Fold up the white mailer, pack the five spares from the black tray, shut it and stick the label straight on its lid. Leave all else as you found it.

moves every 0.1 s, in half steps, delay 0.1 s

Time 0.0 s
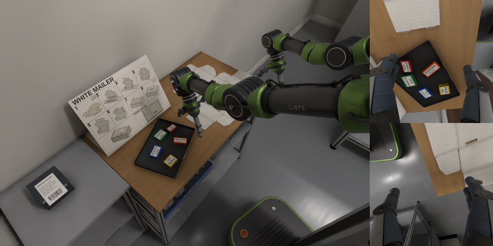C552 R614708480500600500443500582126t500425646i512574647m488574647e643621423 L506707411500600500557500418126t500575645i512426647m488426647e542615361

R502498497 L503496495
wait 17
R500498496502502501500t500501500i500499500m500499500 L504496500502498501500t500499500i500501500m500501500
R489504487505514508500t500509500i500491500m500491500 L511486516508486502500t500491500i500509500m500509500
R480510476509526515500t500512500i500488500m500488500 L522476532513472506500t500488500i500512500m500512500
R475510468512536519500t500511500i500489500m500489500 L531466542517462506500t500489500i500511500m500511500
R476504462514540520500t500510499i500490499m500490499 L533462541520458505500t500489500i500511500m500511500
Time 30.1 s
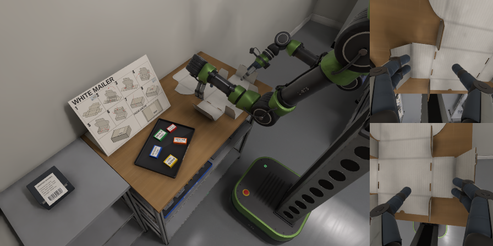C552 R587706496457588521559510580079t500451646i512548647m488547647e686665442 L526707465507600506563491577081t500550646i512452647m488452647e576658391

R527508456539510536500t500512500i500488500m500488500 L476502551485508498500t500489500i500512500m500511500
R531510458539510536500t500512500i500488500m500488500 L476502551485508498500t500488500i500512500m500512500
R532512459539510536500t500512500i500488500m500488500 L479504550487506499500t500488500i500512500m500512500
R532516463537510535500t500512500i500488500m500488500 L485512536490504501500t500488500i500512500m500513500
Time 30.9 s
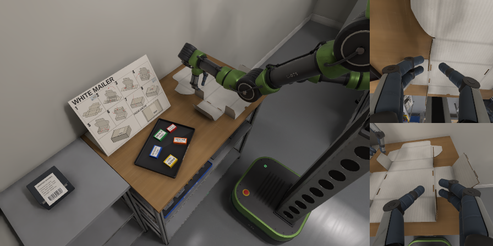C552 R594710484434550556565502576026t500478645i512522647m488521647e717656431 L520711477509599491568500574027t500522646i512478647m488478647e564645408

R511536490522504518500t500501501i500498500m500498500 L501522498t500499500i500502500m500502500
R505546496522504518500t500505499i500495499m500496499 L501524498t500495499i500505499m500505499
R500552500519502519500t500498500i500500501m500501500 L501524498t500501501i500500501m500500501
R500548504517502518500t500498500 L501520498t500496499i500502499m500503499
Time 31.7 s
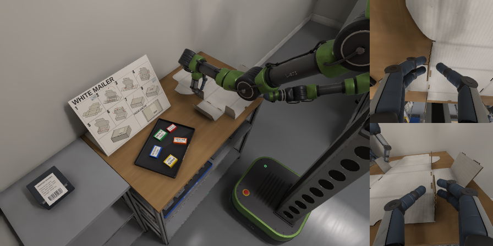C552 R595721483429525565568500574022t500480645i512519647m488519646e714658437 L520718478509599492568500574020t500519645i512481647m488482646e563645409

hold
hold
Rt500502500i500497500m500498500 L499500497t500497500i500504500m500503500
Rt500504500i500496500m500496500 Lt500495500i500506500m500504500
R498498499i500496500 Lt500495500m500504500
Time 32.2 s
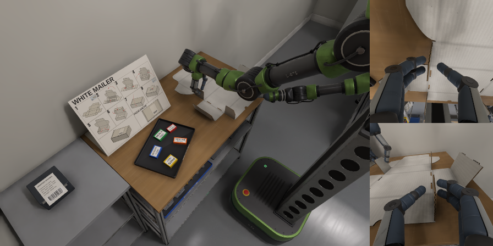C552 R595721483429524566568500574021t500480645i512519646m488519646e714658437 L520718477509599492568500574021t500520646i512482647m488481646e563645409

Rt500504500i500496500m500496500 L500498500t500495500i500506500m500505500
Rt500504500i500496500m500496500 Lt500495500i500506500m500505500
R501500498t500504500i500496500 Lt500495500i500506500
Rt500504500i500496500m500496500 L501498498t500495500i500506499m500505500
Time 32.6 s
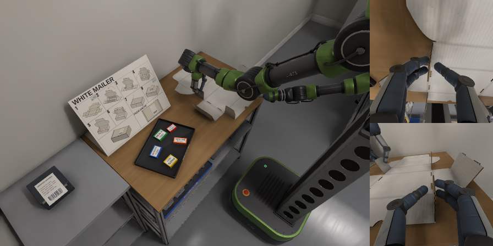C552 R595721483429524566568500574012t500485645i512514646m488514646e714658437 L520718477509599492568500574009t500513646i512488647m488487646e563644409

Rt500504500i500495500m500496500 Lt500495500i500506499m500505500
Rt500504500i500495500m500496500 Lt500495500i500501500m500505500
Rt500504500i500495500m500496500 Lt500500499m500505500
Rt500504500i500495500m500496500 Lt500494497i500506497m500503498
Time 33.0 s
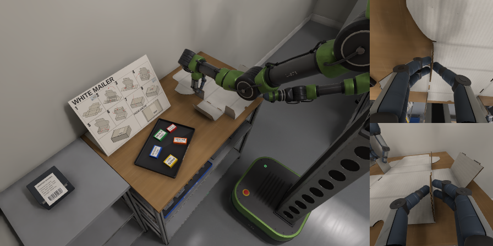C552 R595721483429524566568500574003t500490645i512509647m488510646e714658437 L520718477509599492568500574000t500509646i512492647m488492647e563644409

Rt500501500i500499500m500499500 Lt500485492i500514494m500511495
Rt500509495i500493496m500493497 Lt500476486i500520490m500517491
Rt500518489i500486492m500486493 Lt500475485i500521489m500518490
Rt500524485i500481489m500481490 Lm500518490
